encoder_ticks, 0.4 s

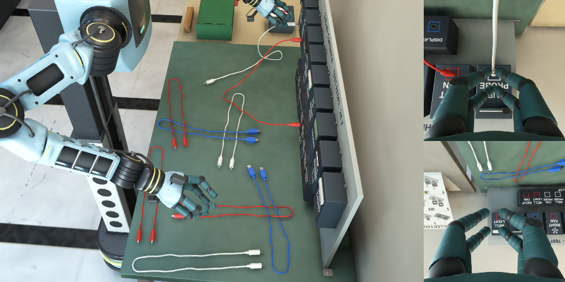R joints 69 122 -126 135 -62 -22 41, 332 -419 227, 85 0 -53, 0 100 0, 14, tips 19 -15 131, 19 15 131, -19 15 131, -19 -15 131. L joints 52 82 -85 107 -3 -25 3, 550 406 219, 84 1 -54, -1 100 0, 3, tips 18 8 131, 19 -11 132, -19 -7 131, -19 6 131. Torso joints 900. Base. Camera 395 -964 1112, -6 64 -76, 100 9 0
2834,3441,616,3580,1338,1799,2518,14,19,-15,131,19,15,131,-19,15,131,-19,-15,131,2635,2982,1076,3260,2014,1763,2076,3,18,8,131,19,-11,132,-19,-7,131,-19,6,131,900,0,0,2048

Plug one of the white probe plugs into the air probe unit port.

2834,3441,616,3579,1338,1799,2518,14,19,-16,131,19,15,131,-19,15,131,-19,-15,131,2647,2976,1071,3255,2047,1760,2042,0,18,3,129,19,-5,130,-19,-3,129,-19,1,129,900,0,0,2048
